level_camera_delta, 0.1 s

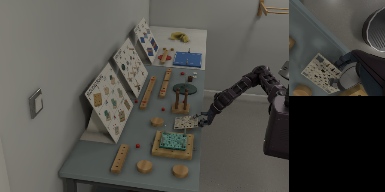R 301 939 1623, -94 31 15, 31 95 -5, 20, tips 12 23 104, 20 56 106, 6 56 105, -8 34 56, -18 33 50. Base. Camera 991, 1 44 90, 100 -3 0

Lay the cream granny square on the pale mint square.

R500499500500500500492t500505500i500494500m500495500l500500499 B500500500
